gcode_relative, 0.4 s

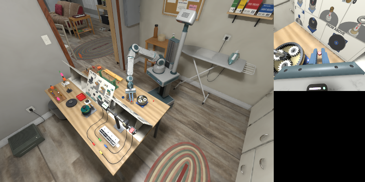R 650 255 889, 34 70 -63, 90 -44 0, 13. Base. Camera 1014 924 1811, -38 -58 -72, -84 55 -1

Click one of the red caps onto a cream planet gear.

G91 G1 X-68.1 Y-5.1 Z36.4 A0.0 B0.4 C-5.4 S0.1
